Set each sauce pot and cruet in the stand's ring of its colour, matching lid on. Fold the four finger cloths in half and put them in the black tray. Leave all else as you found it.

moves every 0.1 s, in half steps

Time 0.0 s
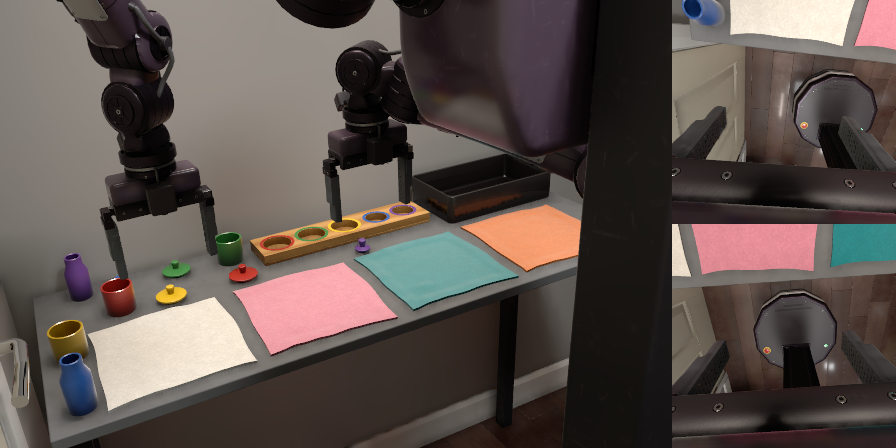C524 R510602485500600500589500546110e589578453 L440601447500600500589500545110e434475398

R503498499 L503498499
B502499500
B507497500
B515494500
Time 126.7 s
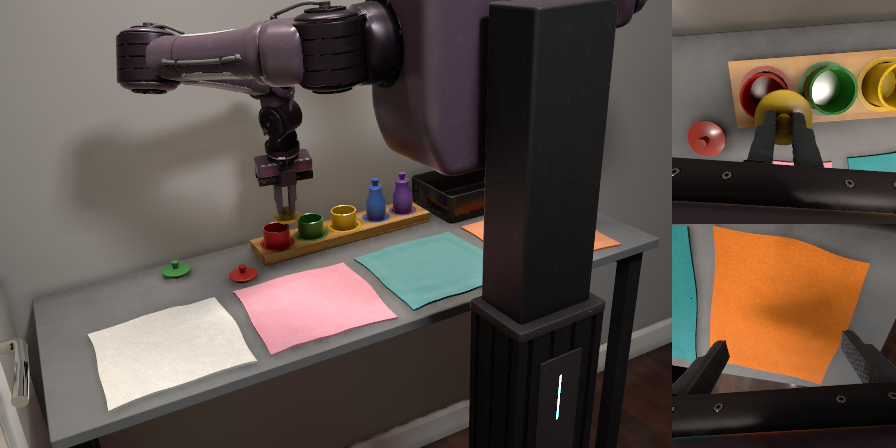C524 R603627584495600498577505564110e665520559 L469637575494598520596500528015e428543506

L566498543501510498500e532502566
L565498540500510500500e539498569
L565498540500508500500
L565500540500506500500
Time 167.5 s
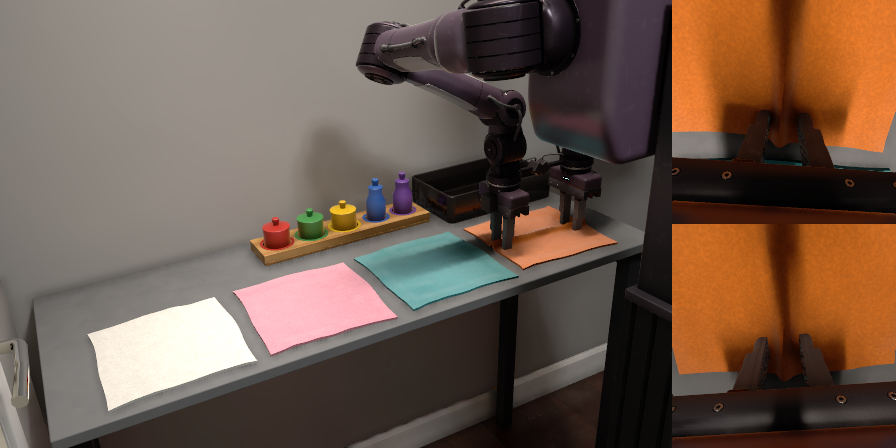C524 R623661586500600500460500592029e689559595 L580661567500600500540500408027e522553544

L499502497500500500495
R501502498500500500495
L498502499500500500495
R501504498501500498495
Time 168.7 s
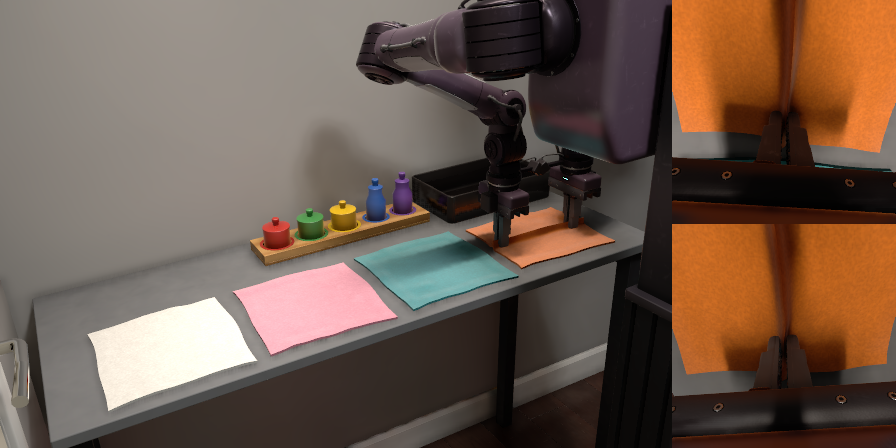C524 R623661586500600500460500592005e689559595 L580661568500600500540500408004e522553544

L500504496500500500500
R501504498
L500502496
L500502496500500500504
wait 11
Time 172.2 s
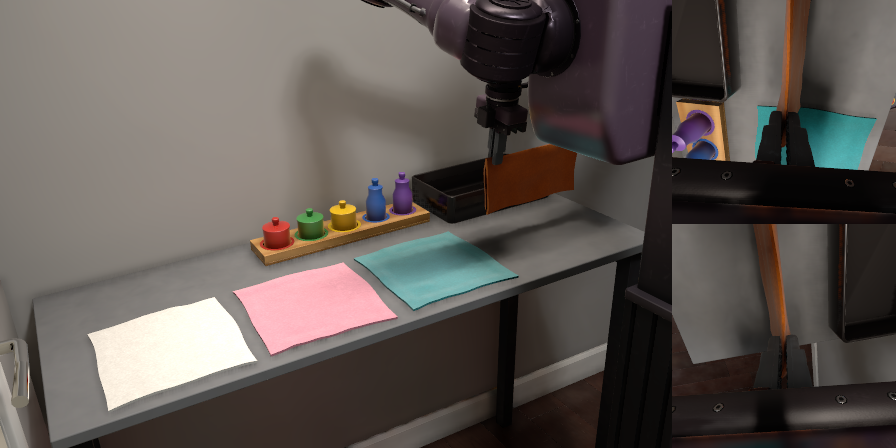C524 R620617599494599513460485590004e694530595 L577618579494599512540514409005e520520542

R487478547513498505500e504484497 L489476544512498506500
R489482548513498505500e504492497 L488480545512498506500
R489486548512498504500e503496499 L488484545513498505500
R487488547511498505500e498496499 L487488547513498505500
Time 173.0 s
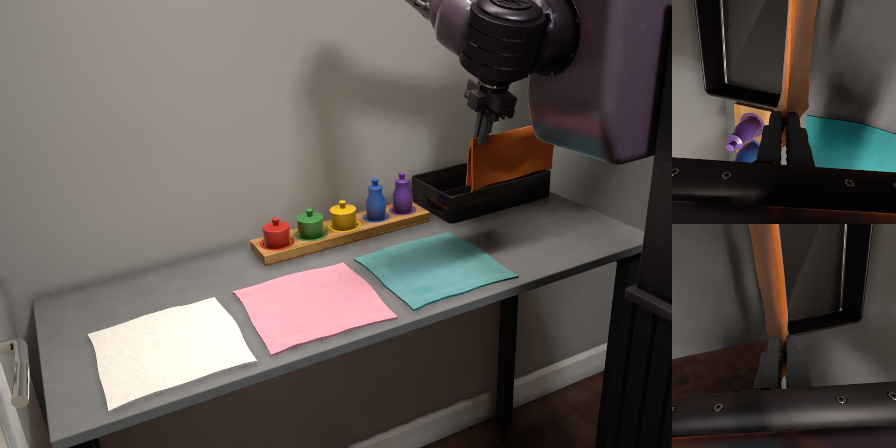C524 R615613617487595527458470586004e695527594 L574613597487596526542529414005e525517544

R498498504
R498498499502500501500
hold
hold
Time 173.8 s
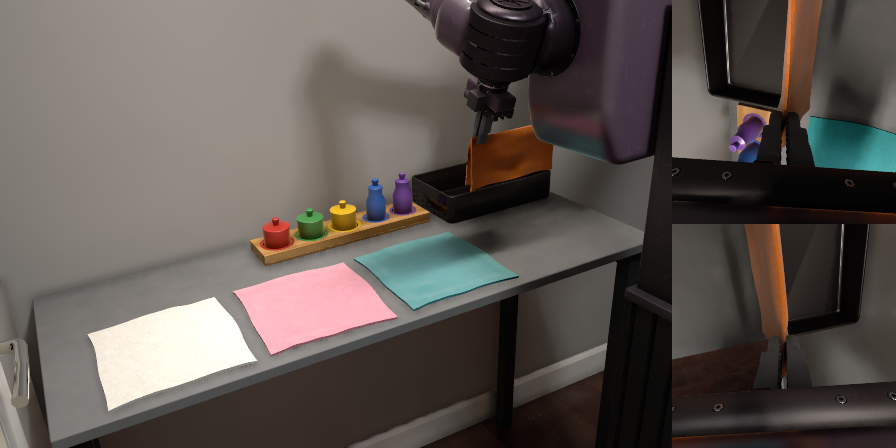C524 R615613618486595527458469586004e695527594 L573613598486595527541530414005e525517544

hold
hold
hold
hold
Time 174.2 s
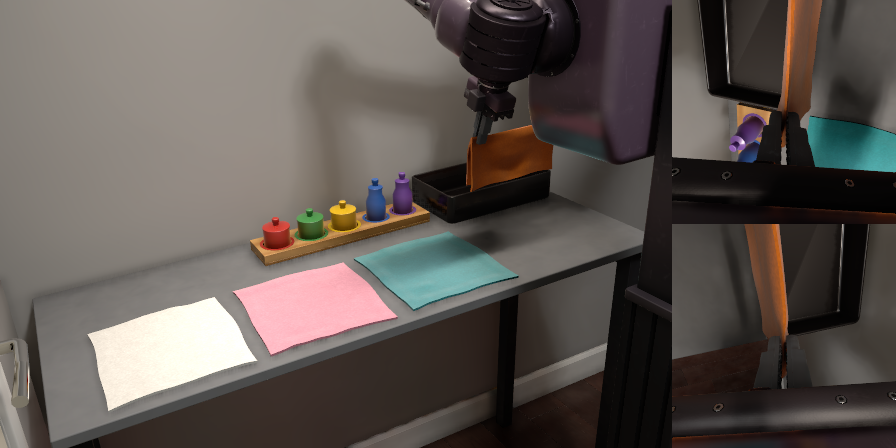C524 R615613618486595527458469586004e695527594 L573613598487595527541530414005e525517544

hold
hold
hold
hold
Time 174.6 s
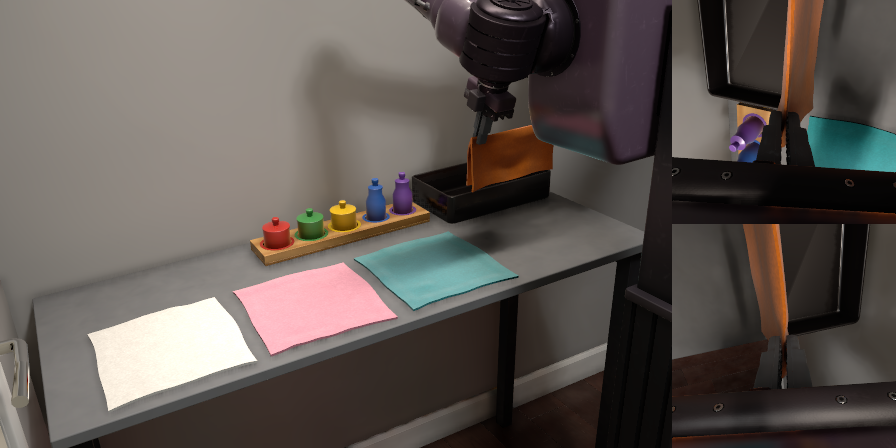C524 R615613618486595527458469586004e695527594 L573613598487595527541530414005e525517544

hold
R498498504 L496498503
R495498509504500502500 L493498510502500501500
R489498521505500503500 L489498521506500501500
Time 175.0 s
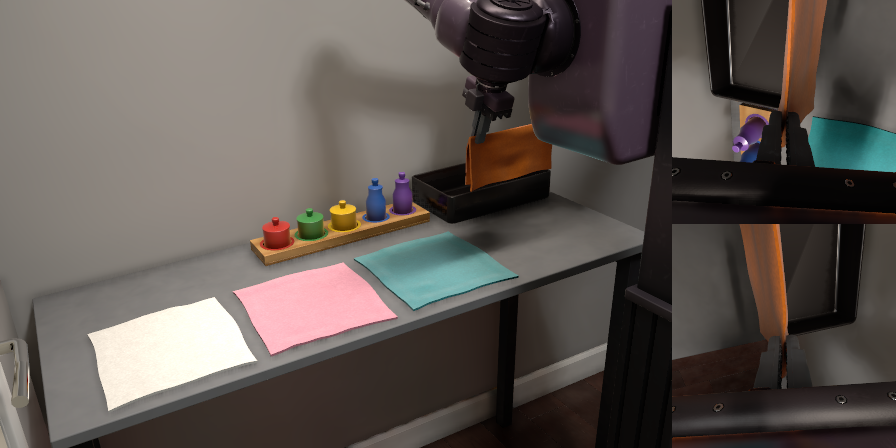C524 R614613620485595529459468585004e695528594 L572613600486595528541531414005e525517544

R485498533506500501500 L485498533508498502500
R481498542508500502500 L481500542507498504500
R478500547509500505500 L479502545509500505500
R480500548509500505500 L478502547509500505500e512502506
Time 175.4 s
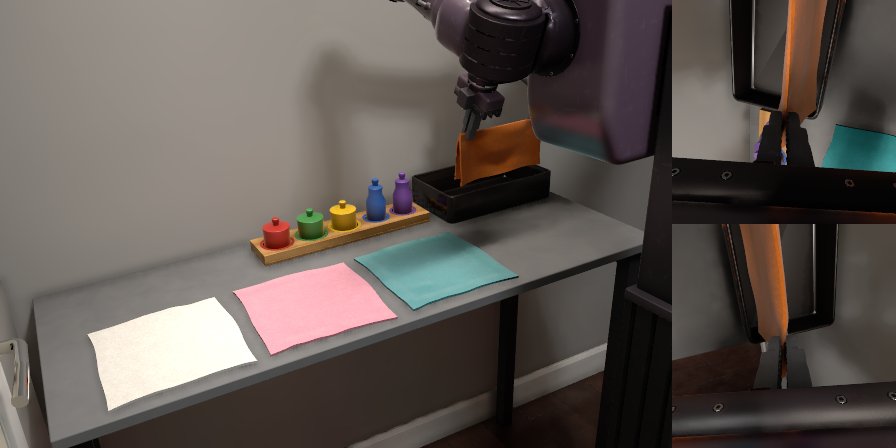C524 R610613630484593533459463583004e692528596 L568613610484593533541537416005e527518545

R478500547509500505500 L477500549511500505500
R478502547512500504500 L477500549512500504500
R478502547512500504500 L476504546512500504500
R474502545509498505500e477500510 L474504545511498505500
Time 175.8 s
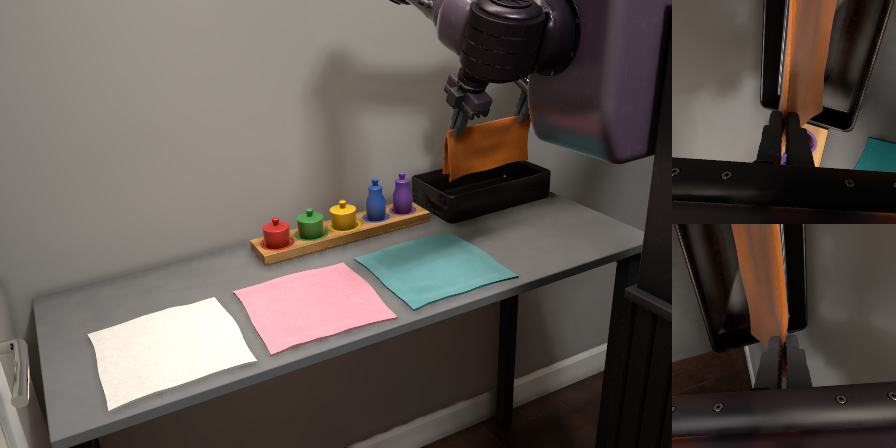C524 R605614642481590540460456581004e688529598 L563614621481590540540544420005e529519546

R474506545511500505500 L476506546511498505500
R477510544511500505500 L477510544511500505500
R478516543511500505500 L476516542512500504500
R477522540511500505500 L478522538512500504500
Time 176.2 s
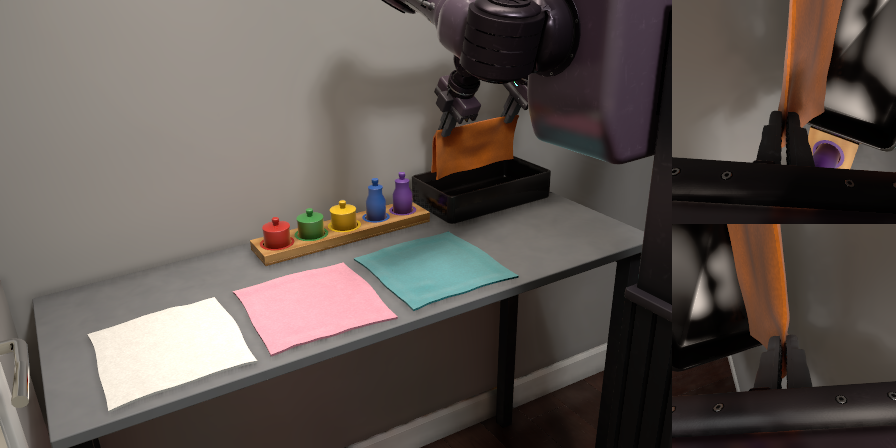C524 R600618652477586546462449577004e684530600 L558618632477586546539551423005e531523548

R480530535509500505500 L480530535509500505500e519528512
R485536526507500504500 L485538526505500503500e520532513
R491540518 L488542519
R493540510 L493540510
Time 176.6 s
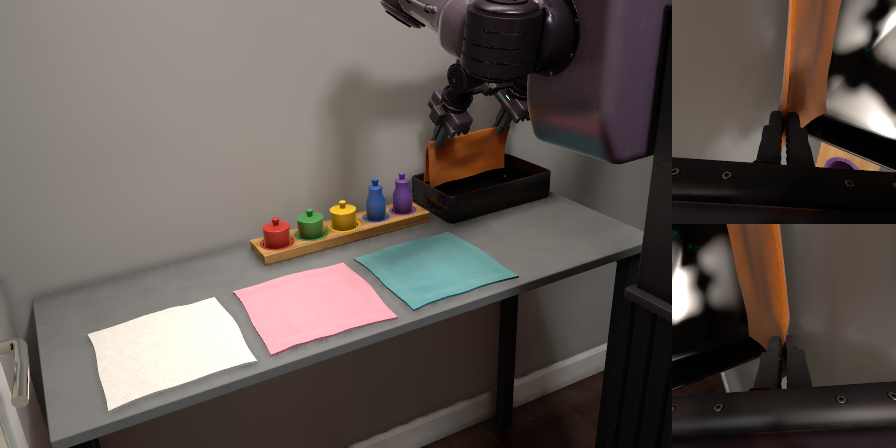C524 R597625658476584549463446575004e679535602 L555626637476584548538554425005e534530550

R495536504 L495536504e503544504
R498526499 L496526498e497538501
R499514497e486502506 L497514496
R499504497e487496503 L499504497502500501500
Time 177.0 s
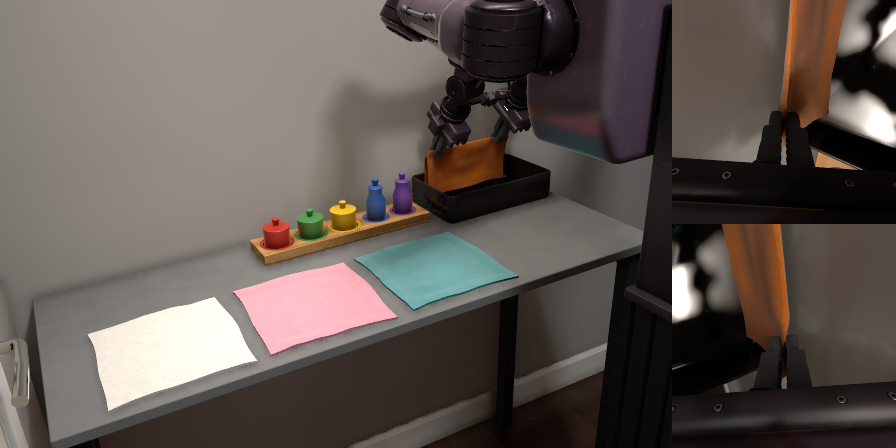C524 R597632659476584549463445575004e677537603 L555632638476584548538554425005e534536551

Re491500504
hold
hold
hold
hold
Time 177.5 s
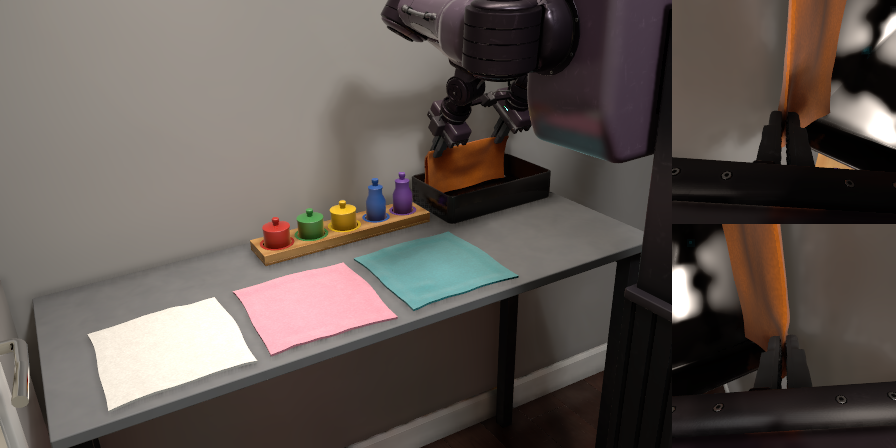C524 R597632659476584549463445575004e676537603 L555632639476584549538554425005e535536551

R500498496
hold
hold
hold
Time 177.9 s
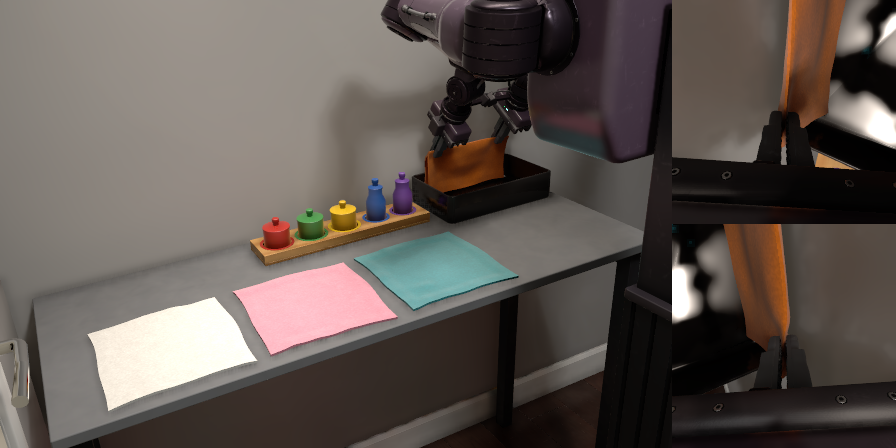C524 R597632659476584549463445575004e677537603 L555632638476584549538554425005e535536551

hold
hold
hold
hold
R500500496498500499500 L499500493
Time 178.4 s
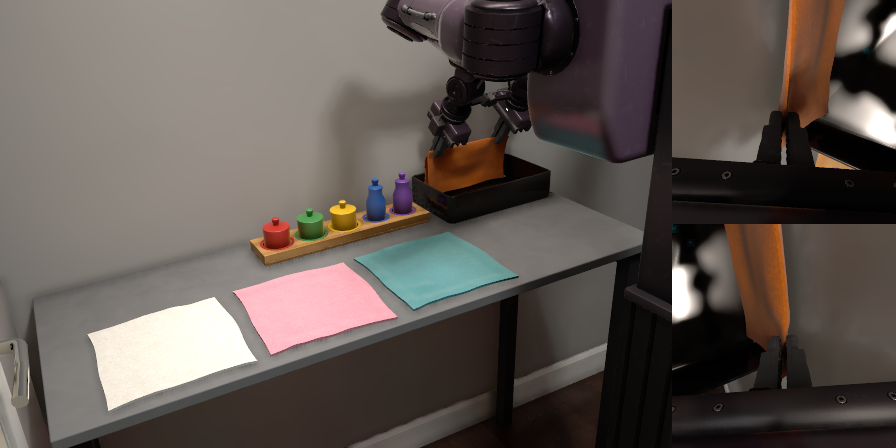C524 R597632659476584549463445575004e677537603 L555632639476584549538554425005e535536551

R502502492496500498500 L501502489498500499500
R506504485496500495500 L504504484495500497500
R509506478492500494500 L508506480491502495500
R511506474489500495500 L512508472489502495500
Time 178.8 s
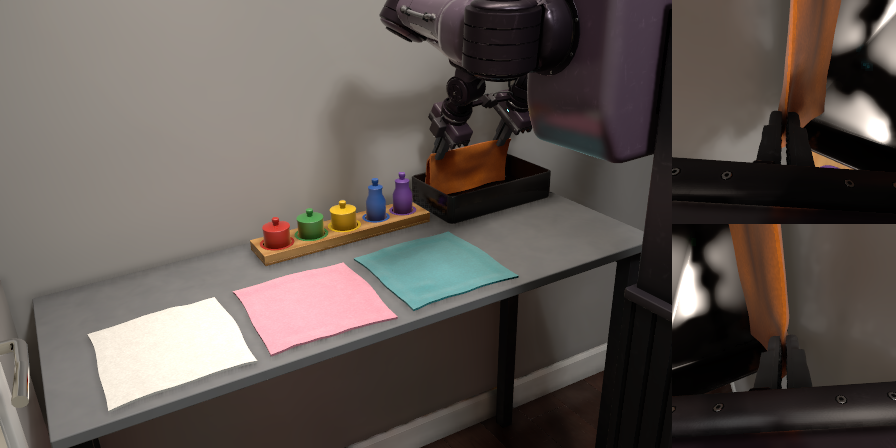C524 R598634656478587545462450578004e676537603 L556633636478586545538550423005e534536551

R513506471489500495500 L512506468489500495500
R514504469489500495500 L512504468489500495500
R514502469489500495500 L514504469489500495500
R515504472489500495500 L514506469489500495500
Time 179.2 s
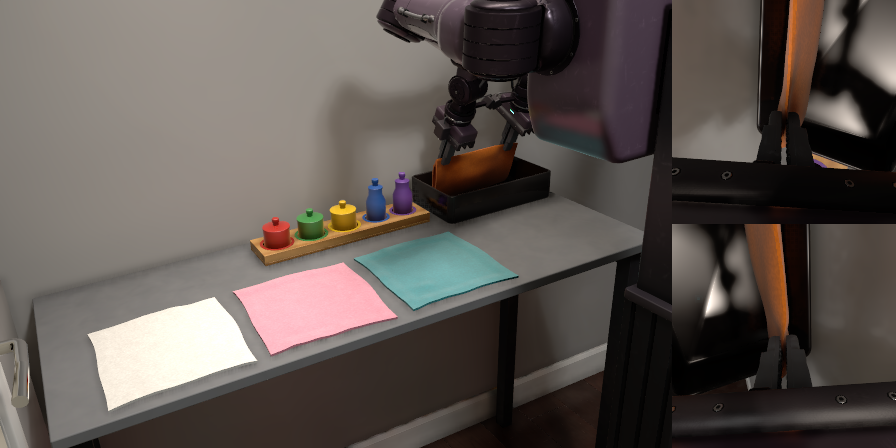C524 R601635650482591538460458581004e677537602 L559635630482591538540542419005e532536550

R515508472489500495500 L513508471489500495500
R513510471491500495500 L511510470489500495500
R513512471491500495500 L510512471489500495500
R512514472489500495500 L512514472491500495500
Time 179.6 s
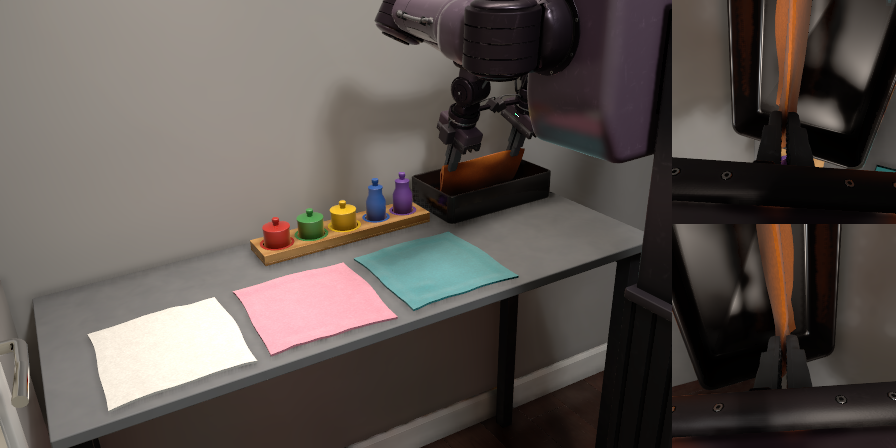C524 R604637644485594531458465584004e678537602 L562637624486594531541534416005e532537550

R511518474489500495500 L511516474490500497500
R509520478492500494500 L510520476491500495500
R509520478492500494500 L509522478491500495500
R508522480491500495500 L506522479491500495500
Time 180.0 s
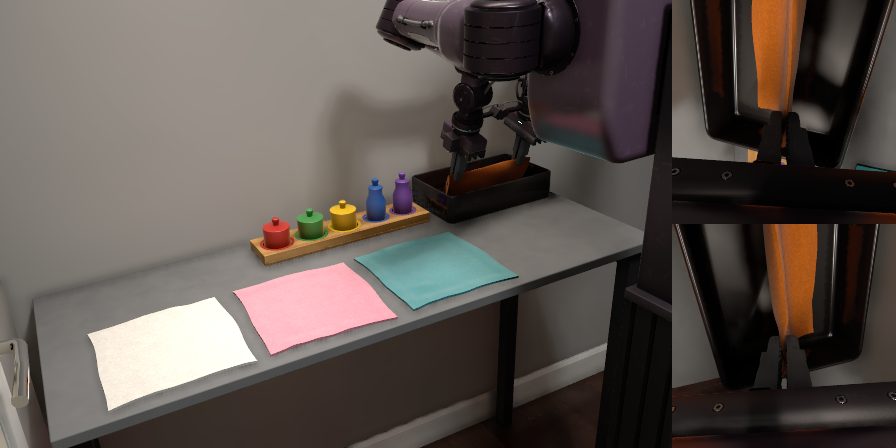C524 R606641640488596525457472586004e677539603 L564641620488596525542528414005e532540550

R507524481493500496500 L506522483491500495500
R506524483493500496500 L506524485493500496500e515516506
R506524488493500496500e482506504 L506526485493500496500e514514503
R505526489493500496500 L505526487493500496500
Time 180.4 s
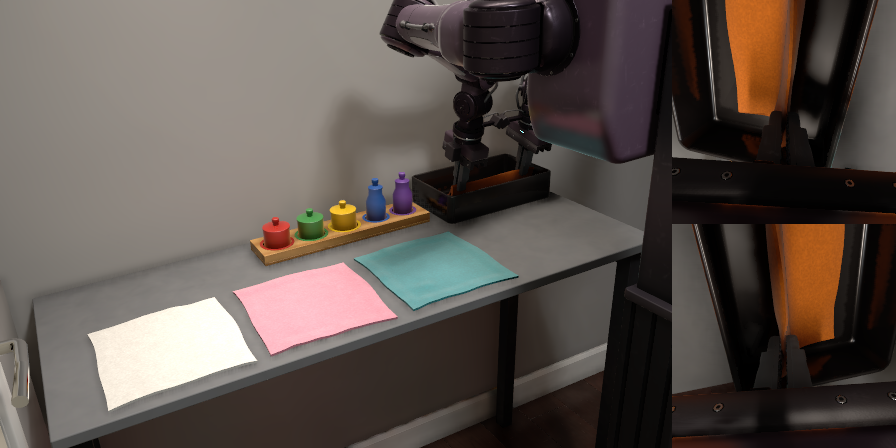C524 R608648637491598519456479588004e674541603 L566648616491598519543521412005e534543551

R504526488493500496500 L502526487493500496500
R504526488495500497500 L501526489495500497500
R502524492496500498500 L503526490495500497500
R503524495496500498500 L502524492
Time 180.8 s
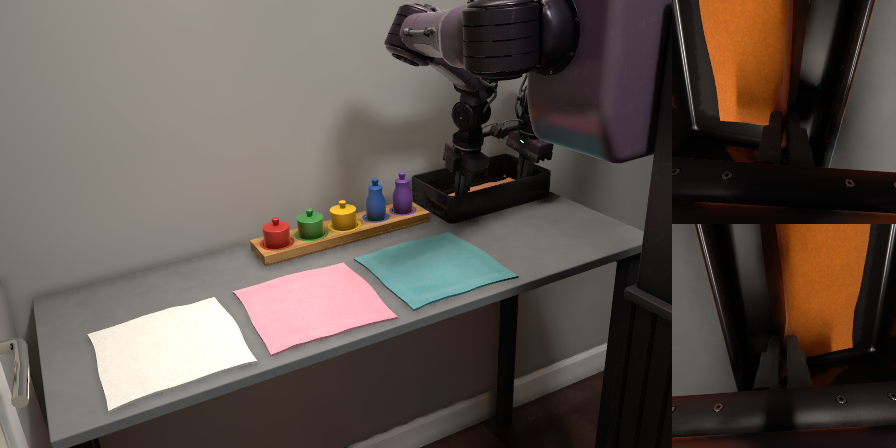C524 R609653635493599515456483588004e672544604 L567653615493599515543516411005e536547551

R501520494496500498500 L501520494498500499500
R500512496 L501514494498500499500
R500508496 L498506495
R502504496 L498502495498500499500
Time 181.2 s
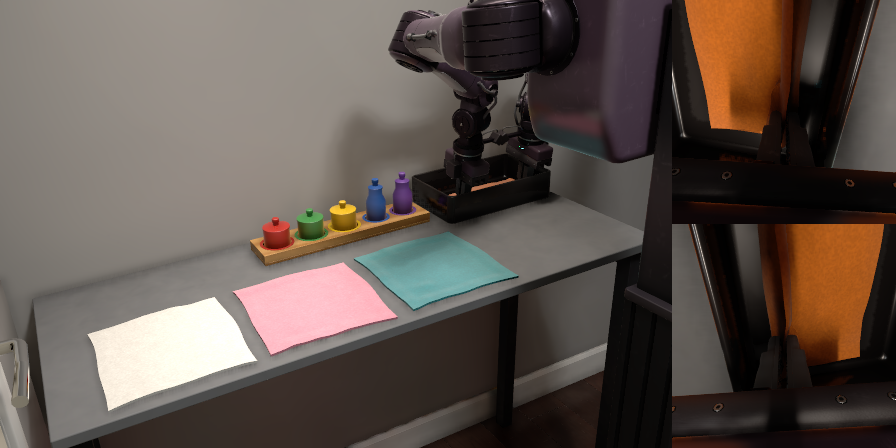C524 R609658635493599513456485589004e670546604 L567658614494599513544515411005e537550551

hold
hold
R501498498498500499516 L499500497500500500516
hold
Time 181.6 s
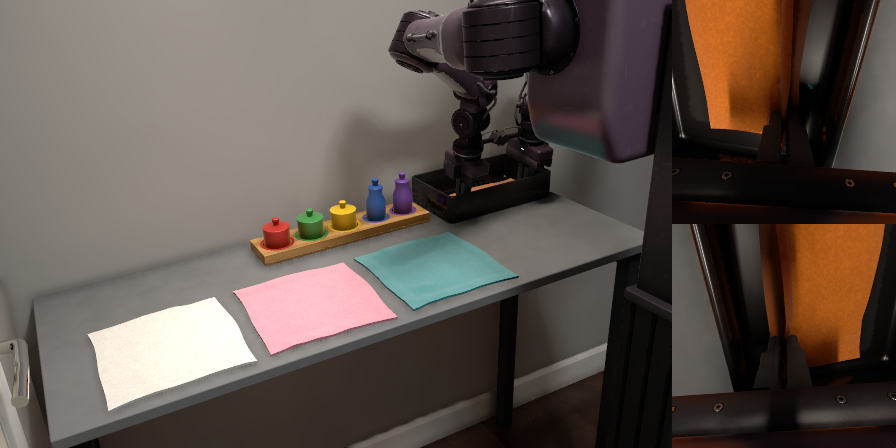C524 R609658635493599513456486589004e670546604 L567658614494599513544514411005e537550551

hold
R501500498501500498500
hold
R499498497
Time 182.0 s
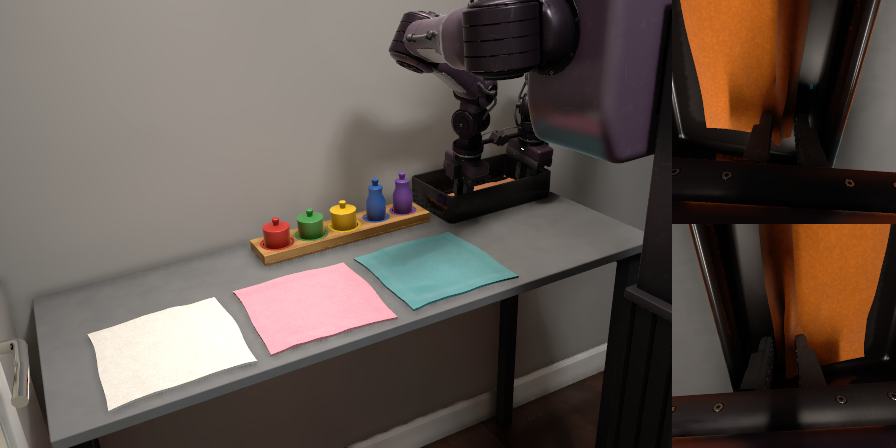C524 R609658635494599513456486589020e670546604 L567658614494599513544514411021e537550551

hold
hold
R499492497 L500494496
R499486497 L500486496
R501476498 L500474496500498500500
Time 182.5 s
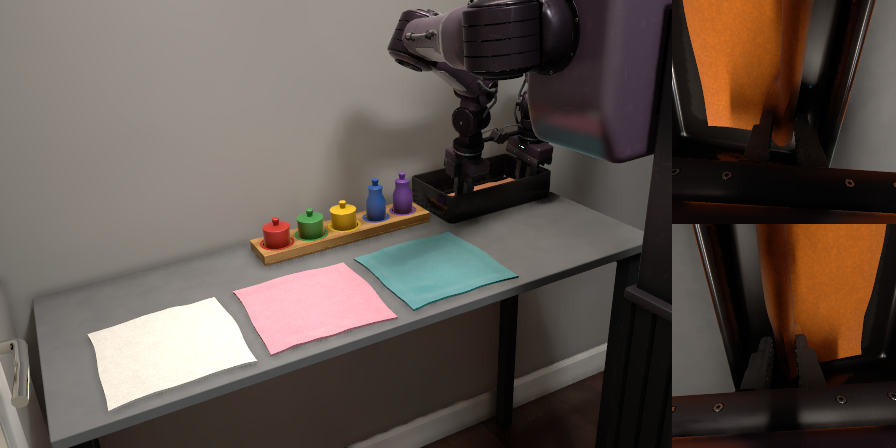C524 R609657635494599513456486589020e671545604 L567657614494599513544514411021e537549551

R502466496 L498464495
R501456494 L498456495
R499450493 L501452494
R499450493e506474501 L500450491
